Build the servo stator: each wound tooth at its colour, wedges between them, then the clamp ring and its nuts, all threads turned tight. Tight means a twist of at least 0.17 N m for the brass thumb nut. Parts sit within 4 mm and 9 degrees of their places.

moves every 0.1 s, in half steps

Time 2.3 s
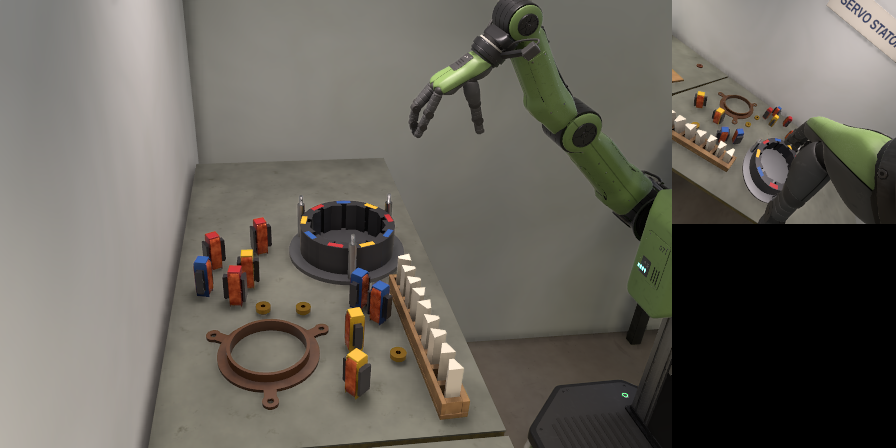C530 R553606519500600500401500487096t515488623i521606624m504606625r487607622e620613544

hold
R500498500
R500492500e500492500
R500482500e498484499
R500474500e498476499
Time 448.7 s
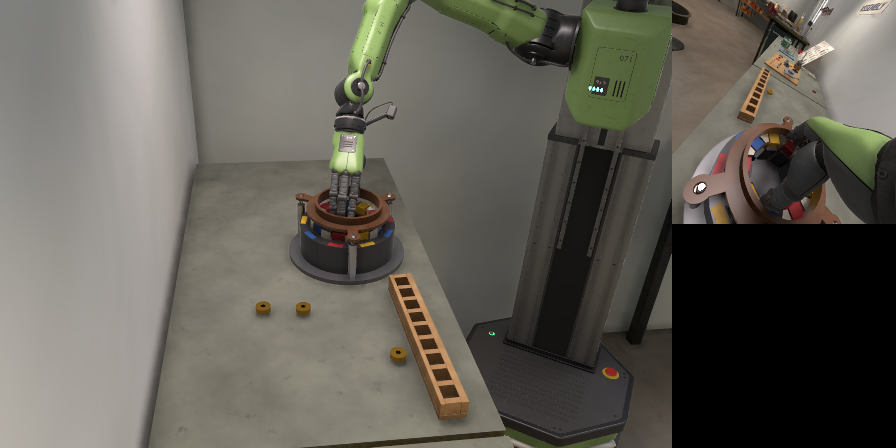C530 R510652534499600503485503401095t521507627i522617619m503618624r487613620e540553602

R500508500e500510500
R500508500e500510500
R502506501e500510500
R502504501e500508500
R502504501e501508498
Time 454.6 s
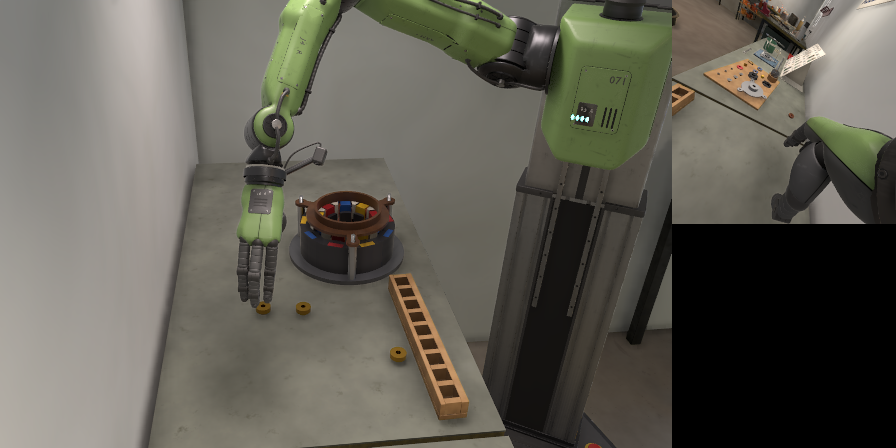C530 R475640452499600503491503400082t509512621i521602625m504615624r487606622e501542521

hold
hold
hold
R507516515t504497503i495499500m500483501r500484501
R514538531498498499500t505504503i494490500m500439481r501444482
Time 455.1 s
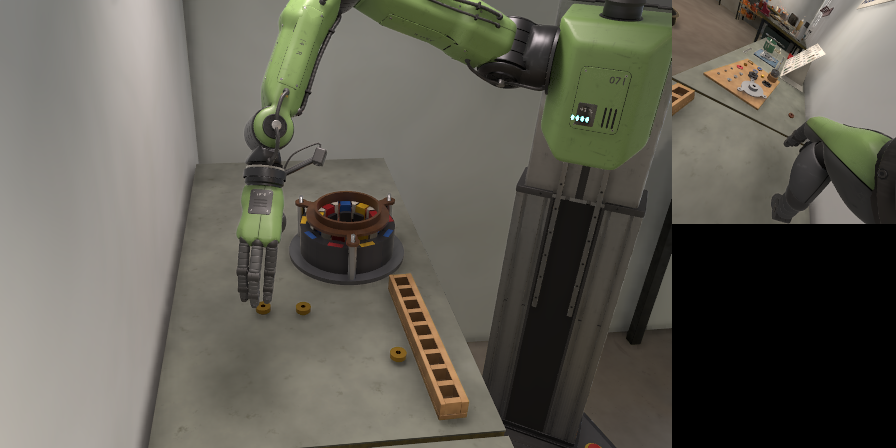C530 R475641452499600503491503400082t509512621i521602625m504615624r487605622e501543522

R519556547498496499500t505506502i495489500m502431450r503436449
R521564559498496499500i498489500r503456444
R526568563499496497500t501502500i499490499
R530568564498498499500t501501500i500489500
R530566562498498499500i500489500
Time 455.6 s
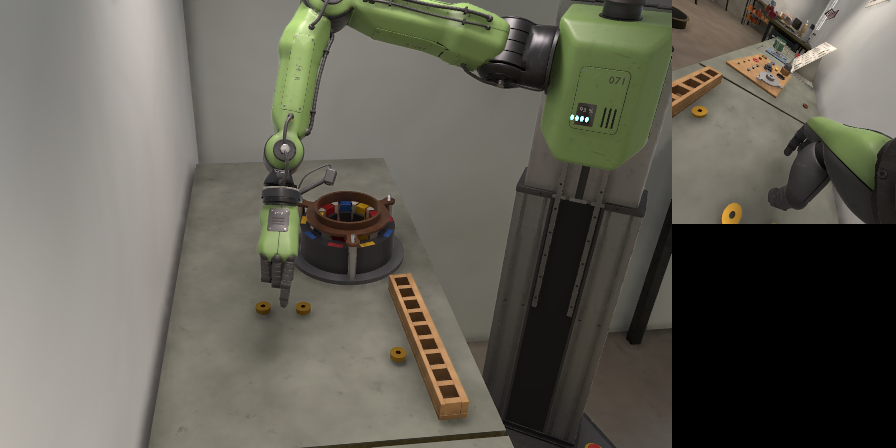C530 R482659468500600501494501400032t515517624i515584625m506543574r490540567e496555536

R528562562t500505500i500497500r500500499
R521546548500498500500t500516497i501487498m500500498r500500497
R516532532500498500500t500502500i501496500m500501500r500500499
R510514514t501511498i502484498m500500498r500500498
Rt500491502i500504501m500500501r500500502
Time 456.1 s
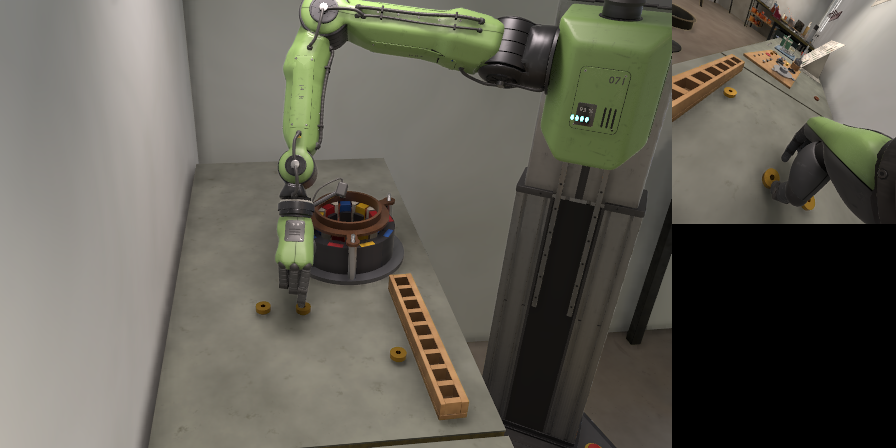C530 R487670479500600500495500400018t515525623i516572625m506544573r490540565e496564547

Rt500492501
hold
R500500500i499503500
hold
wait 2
R500500500
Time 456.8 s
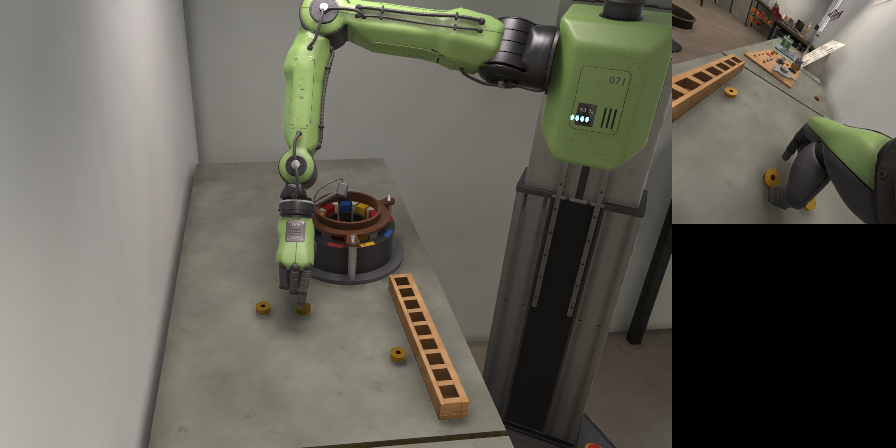C530 R487670479500600500495500400027t515517624i515576625m506543574r490540566e496564547

R500510500e500510500
R500524500e500526500
R501536498e500536500
R499534497e500536500
R501522498e500522500
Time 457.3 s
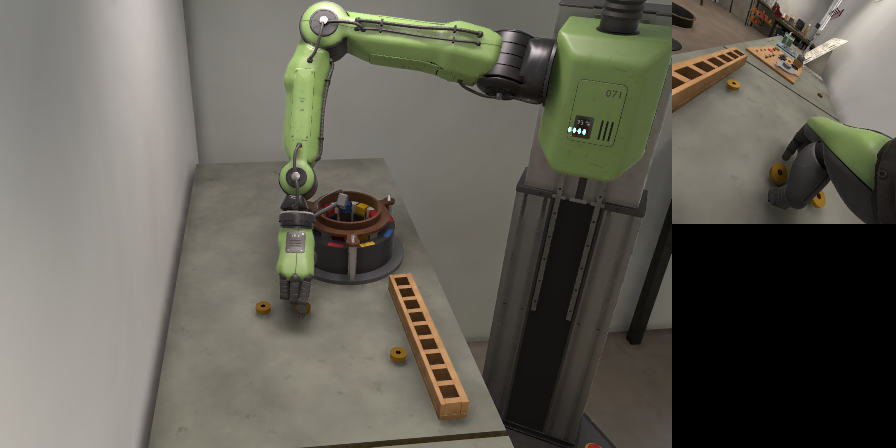C530 R487675479500600500495500400027t515517624i515576625m506543574r490540566e496571547

hold
hold
hold
hold
hold
R500500500t500506500i500495500
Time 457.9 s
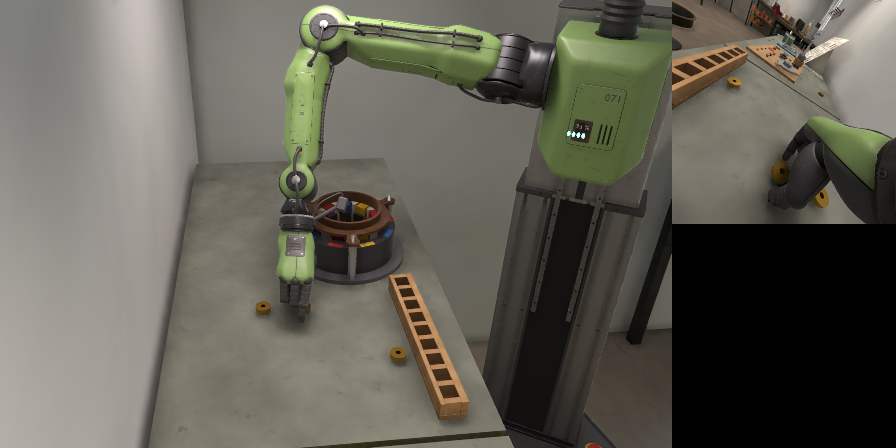C530 R487677479500600500495500400027t515517624i515576625m506543574r490540566e496572547

hold
Rt500506500i500495500
Rt500505500i500495500
Rt500504500i500495500
Rt500504500i500495500
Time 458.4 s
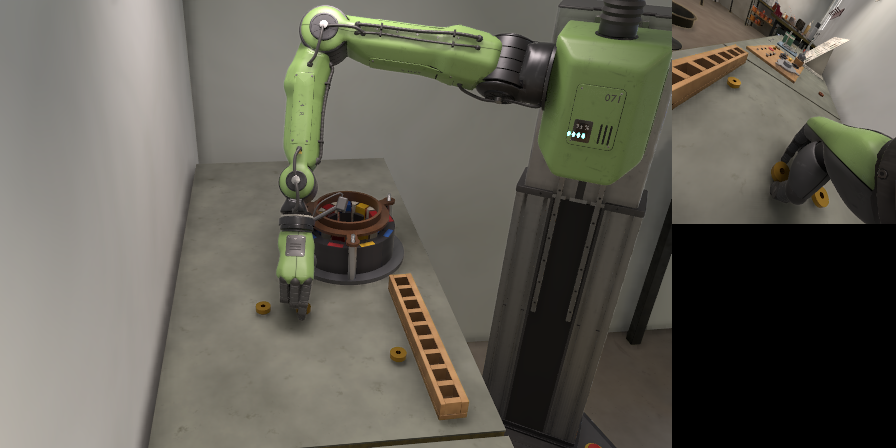C530 R487677479500600500495500400016t515525624i515569625m506543574r490540566e496572547

Rt500504500i500495500
Rt499504500i500495500
Rt499502499i500497499
Rt500509497i501491497m500500498r500500498
Rt502515495i502485495m500500497r500500497
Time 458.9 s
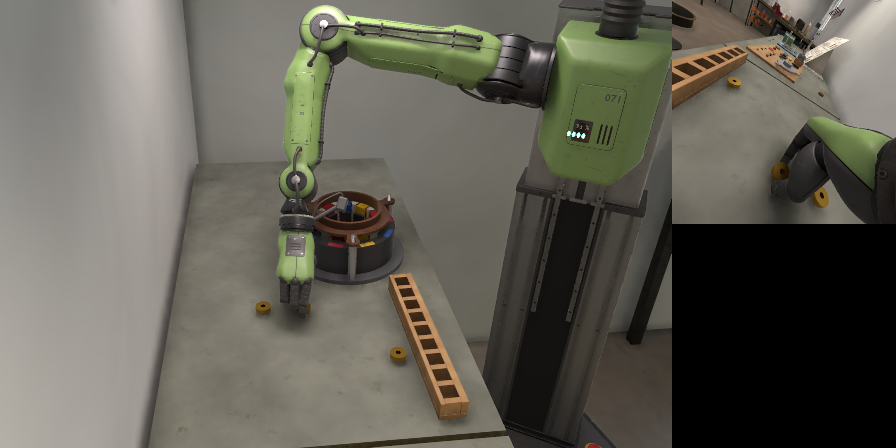C530 R487677479500600500495500400012t515527624i515566625m506543574r490540566e496572547

Rt502518495i502484495m500500497
Rm500500497r500500497
Ri503484495m500500497r500500497
Rm500500497
Rm500500497r500500497
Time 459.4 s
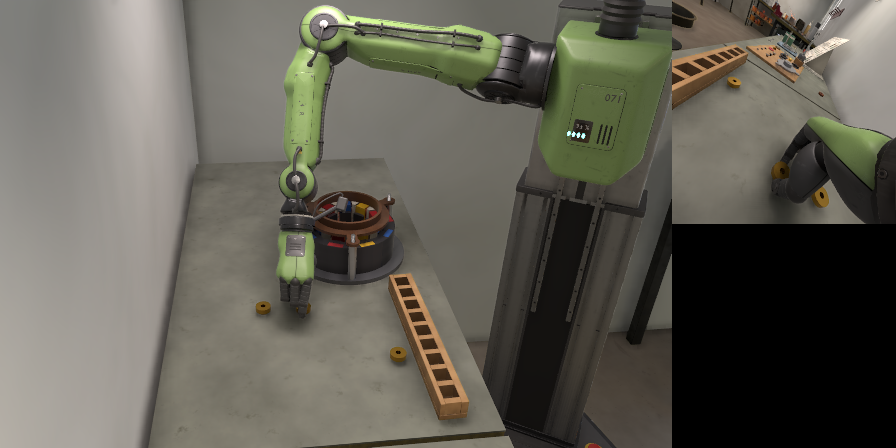C530 R487677479500600500495500400011t515529624i516565625m507544569r490540561e496572547

hold
R500498500m500500497r500501497
R500490500e500490500
R500478500m500500497r500501498e500478500
R500466500e499466502
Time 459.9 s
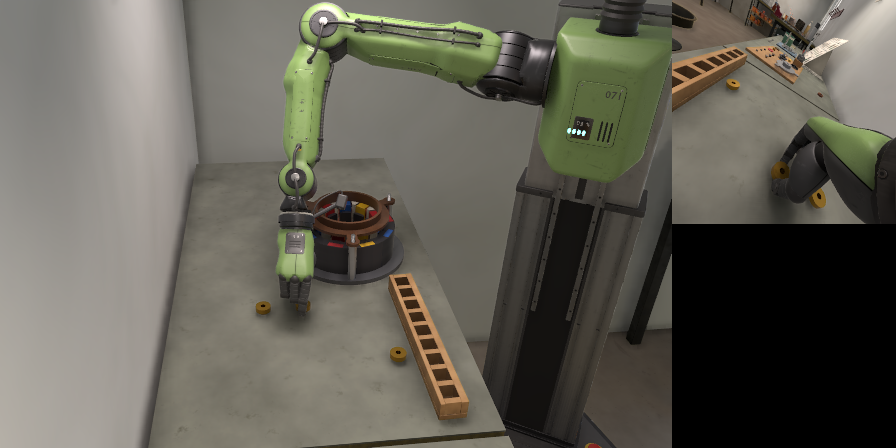C530 R487675479500600500495500400011t515529624i516565625m507544565r490541558e496570547

R502458501m500501498r500501498e499462502
R502448501e501456503
R502440501e501454503
R499446502e499456502
R500448504e500456500
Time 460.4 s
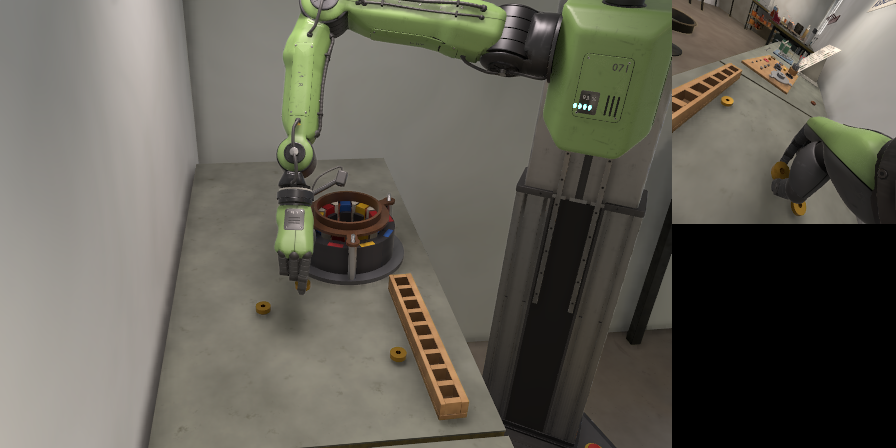C530 R487662478501600499496499400011t515529624i516565625m507545563r490542556e496558547

R502450505e500456500
R502446505e500456500
R502448505e500456500
R502448505e500456500
R502448505t503516495r500501500e500456500
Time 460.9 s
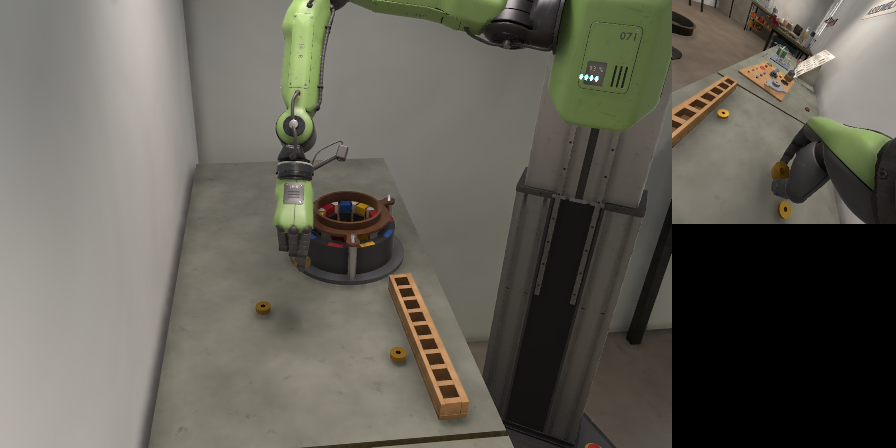C530 R487650478501600499496499400011t515529624i516565625m507545563r490542556e496545547

R502448505e500456500
R500448504e500456500
R502448505e500456500
R502448505e500456500
R502448505e500456500
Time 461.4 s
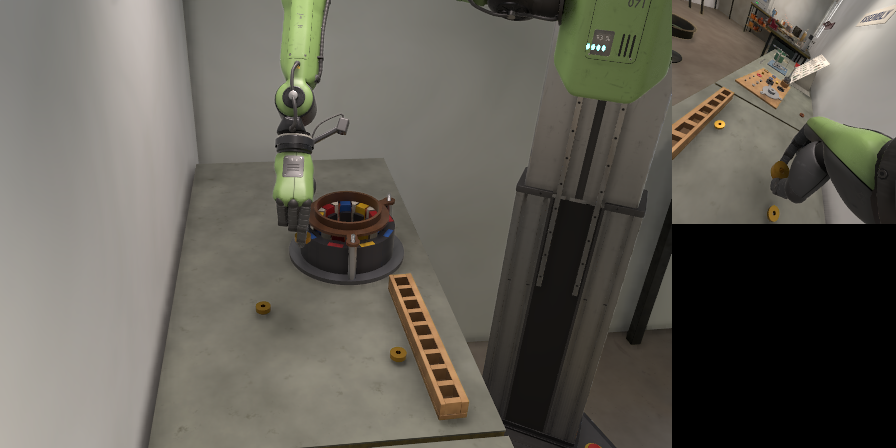C530 R487637478501600499496499400011t517529624i516565625m507545563r490543556e496533547

R500448504e500456500
R502452505e500456500
R502460505e500456500
R503472503e500468500
R500486500e500486500
